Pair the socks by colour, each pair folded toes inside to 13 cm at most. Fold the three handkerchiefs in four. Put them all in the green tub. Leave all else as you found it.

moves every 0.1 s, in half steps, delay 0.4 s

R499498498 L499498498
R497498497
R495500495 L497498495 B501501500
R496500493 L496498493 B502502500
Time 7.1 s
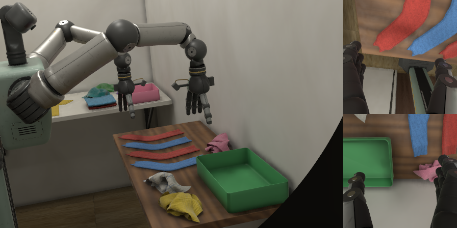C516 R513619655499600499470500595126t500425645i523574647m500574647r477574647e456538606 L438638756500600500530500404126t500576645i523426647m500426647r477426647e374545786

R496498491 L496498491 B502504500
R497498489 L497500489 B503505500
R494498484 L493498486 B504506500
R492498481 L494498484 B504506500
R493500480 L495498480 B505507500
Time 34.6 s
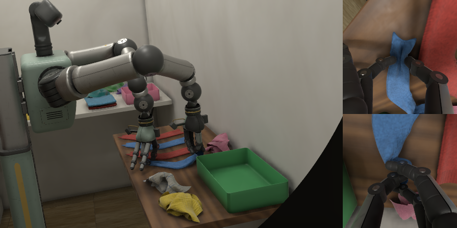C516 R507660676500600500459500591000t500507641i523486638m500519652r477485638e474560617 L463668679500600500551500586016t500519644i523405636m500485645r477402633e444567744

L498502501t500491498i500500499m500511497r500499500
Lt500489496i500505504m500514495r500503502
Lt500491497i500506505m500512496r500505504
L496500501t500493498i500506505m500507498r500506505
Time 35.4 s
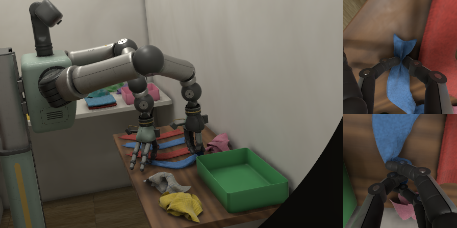C516 R507660676500600500459500591000t500507641i523486638m500519652r477485638e474560616 L463669679500600500551500586002t500513642i523405636m500494643r477406637e444567744

Lt500501501m500498501r500497497
Lm500498502r500495496
L498502501t500502501i500498498m500497502r500492494
Li500496497r500491493
Li500495496r500492494
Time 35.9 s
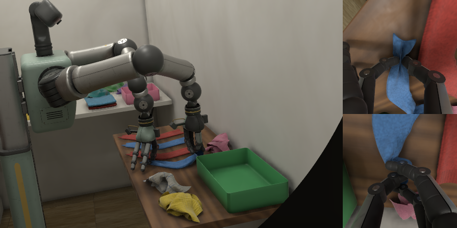C516 R507660676500600500459500591000t500508641i523486638m500519652r477485638e474559616 L463668679500600500551499586002t500512643i523410639m500492644r477411640e444567744

Li500495496r500493494
Lt500502501i500496497r500494495
Li500496498
Li500496497m500496502r500497498
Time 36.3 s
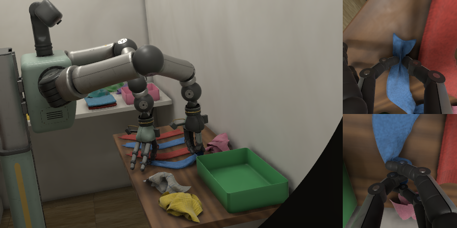C516 R507660676500600500459500591000t500507641i523486638m500519652r477485638e474560616 L463668679500600500551500586003t500512643i523406636m500492644r477405636e444567744

Lt500501501i500495496r500494494
Lt500499500i500497497m500501500r500495495
L498502501t500496499i500503502m500507498r500501500
Lt500493497i500506505m500511495r500506505
Lt500492497i500506505m500511495
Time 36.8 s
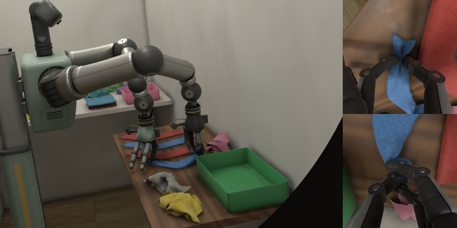C516 R507660676500600500459500591000t500507641i523486638m500519652r477485638e474560617 L463668679500600500551500586003t500512643i523401632m500492645r477403634e444567744

Li500506505m500511495r500506505
Li500507505r500507505
Li500507504r500507504
Li500507504r500507504
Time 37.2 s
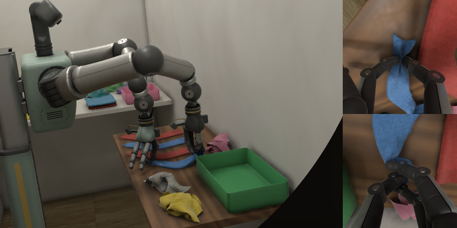C516 R507660676500600500459500591000t500507641i523486638m500519652r477485638e474560617 L463668679500600500551500586001t500512643i523403634m500493644r477403634e444567744

Li500507504r500507504
Li500507504r500507504
Li500507504r500507504
hold
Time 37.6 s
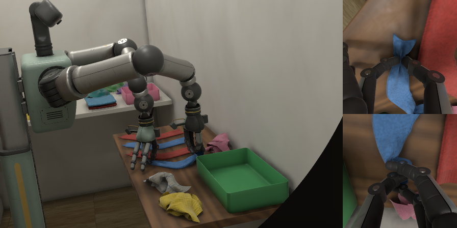C516 R507660676500600500459500591000t500507641i523486638m500519652r477485638e474559616 L463668679500600500551500586001t500512643i523412640m500493644r477412640e444567744

Li500503501r500504501
hold
Li500501500r500501500
Li500501500
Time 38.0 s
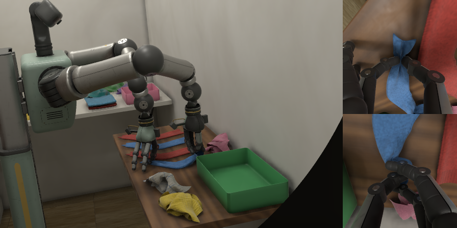C516 R507660676500600500459500591000t500508641i523486638m500519652r477485638e474559616 L463668679500600500551500586001t500512643i523421645m500493644r477421645e444567744

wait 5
L496498499
L496492499
L498486501
L498482501
L498480501
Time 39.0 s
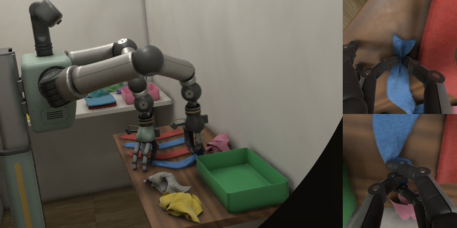C516 R507660676500600500459500591000t500507641i523486638m500519652r477485638e474560616 L463668679500600500551500586001t500512643i523423645m500493644r477422645e444567744

L498480501
L498480501
L498482501
L499484502
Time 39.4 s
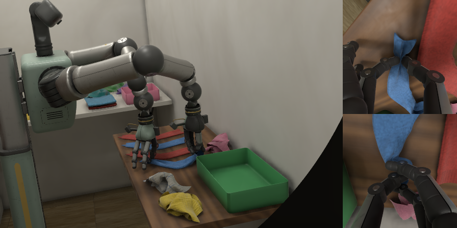C516 R507660676500600500459500591000t500507641i523486638m500519652r477485638e474559616 L462666679500600500551500586001t500512644i523423645m500493644r477422645e443565745

L499488502
hold
hold
L498498501
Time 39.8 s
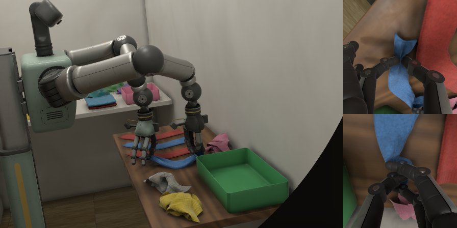C516 R507660676500600500459500591000t500507641i523486638m500519652r477485638e474559616 L462662679500600500551500586001t500512644i523423645m500493644r477422645e443563745

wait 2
R498492501 L498492501
R497484503 L497484503
R497478505 L495480505
R495474505 L494478507
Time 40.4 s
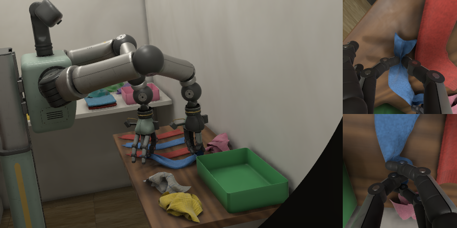C516 R507660676500600500459500591000t500507641i523486638m500519652r477485638e474559616 L463661679500600500551500586001t500512644i523423645m500493644r477422645e443563745

R494472509 L494476509e496480509
R493472511 L493472511e492470506
R494472515 L492472514e491466510
R494472517 L492474516e492470514
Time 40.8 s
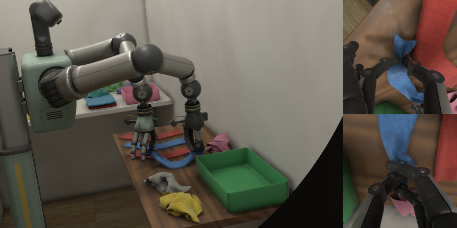C516 R507656676500600500459500591000t500507641i523486638m500519652r477485638e473558616 L462657680500600500551500586001t500512644i523423645m500493644r477422645e443561747

R491474520 L491476520
R488478522 L488480522
R490484524 L488484524
R489490526 L487490528
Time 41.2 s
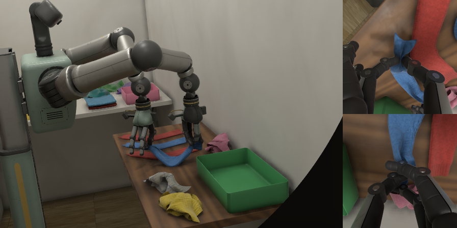C516 R506651679500600500459500591000t500508641i523486638m500519652r477485638e473555618 L461652683500600500551500586001t500512644i523423645m500493644r477422645e441554749

R486494529 L486494531
R485496533 L485498533
R482498539 L482500539
R481500543 L480500544
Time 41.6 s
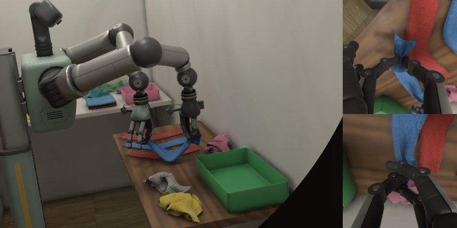C516 R504647685500600500459500591000t500507641i523486638m500519652r477485638e473553621 L459648689500600500551500586001t500512644i523423645m500493644r477422645e440552755

R479500548e506498539 L477498548
R478500552e505496543 L476500552
R476502554e506500547 L473502555500498500500
R476502554e506506547 L473502557
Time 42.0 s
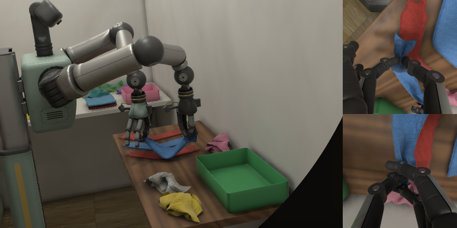C516 R501647693500600500459500591000t500507641i523486638m500519652r477485638e475553627 L455648697500600500551500586001t500512644i523423645m500493644r477422645e440551763

R476502554e504506549 L475502557
R475504556e502504548 L475504557
R475504556 L473504555
R476504552 L474504551
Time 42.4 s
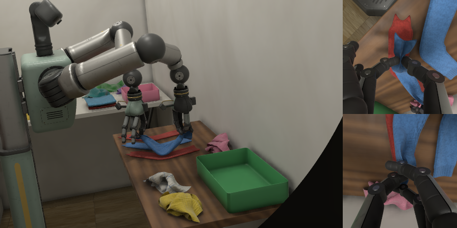C516 R496648704500600500459500591000t500508641i523486638m500519652r477485638e476553636 L450649709500600500550500587001t500512644i523423645m500493644r477422645e438551775

R478504546 L477506548e482500547
R481504543 L478506544e481500543
R482504539 L482504539e482500537
R484504531 L484504531
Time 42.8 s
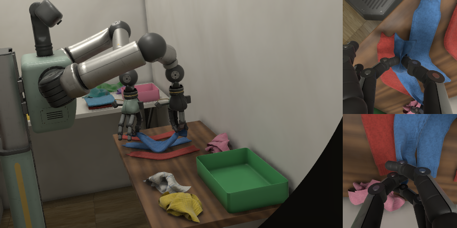C516 R492649714500600499459501591000t500507641i523486638m500519652r477485638e476554647 L446650719500600500550500587001t500512644i523423645m500493644r477422645e434552787

R492502516 L489502518
R497500505
hold
R499498498
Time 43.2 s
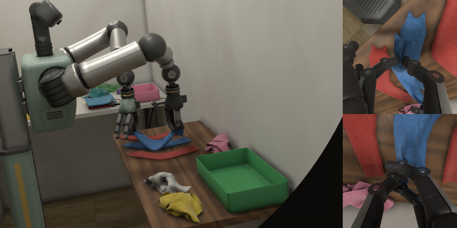C516 R489650723500600500459501591000t500507641i523486638m500519652r477485638e476555655 L442651728500600500550500586001t500512644i523423645m500493644r477422645e430551794

L498498499500498500500
hold
hold
R499498498
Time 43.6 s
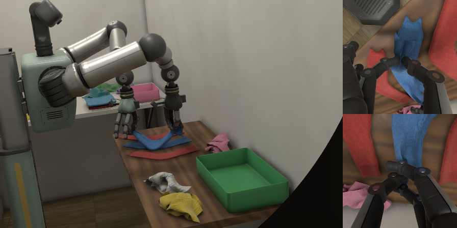C516 R488650724500600500459500591000t500508641i523486638m500519652r477485638e476555655 L442652729500600500550500587001t500512644i523423645m500493644r477422645e430552795

hold
hold
hold
R499504502 L498504501
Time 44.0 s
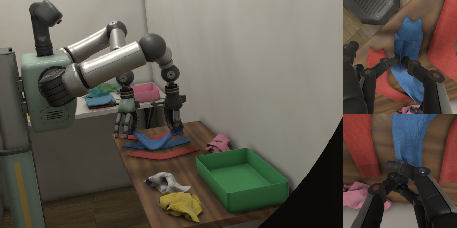C516 R488650724500600500459500591000t500507641i523486638m500519652r477485638e476555655 L442651729500600500549500587001t500512644i523423645m500493644r477422645e430552795

R501508504 L497508503
R502510507 L496510507
R502512507 L496512509
R502516509 L496516509
R504516509 L496518509
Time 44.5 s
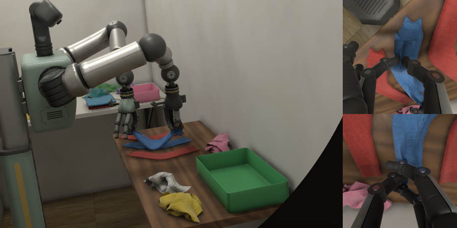C516 R489651724500600500459500591000t500507641i523486638m500519652r477485638e476556656 L442652729500600500549500587001t500512644i523423645m500493644r477422645e430552796

R505516512 L495520511
R505518512 L495520513500498500500
R503518511 L495518513
R503518511 L495518511
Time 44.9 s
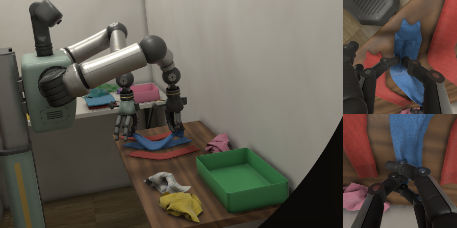C516 R490655726500600500459500591000t500507641i523486638m500519652r477485638e476558658 L441656731500600500549500587001t500512644i523423645m500493644r477422645e430555797

R505516512 L495518511
R504516509 L495518511
R504516509 L496516509
R502514507 L496516507
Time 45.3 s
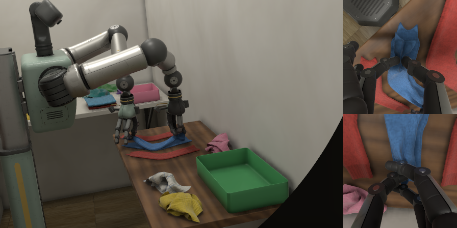C516 R491658728500600500459500591000t500507641i523486638m500519652r477485638e476561662 L440660734500600500549500587001t500512644i523423645m500493644r477422645e430558800

R502510507 L496512507
R501508504 L497508505
R499504502 L498504501
L498500499500498500500
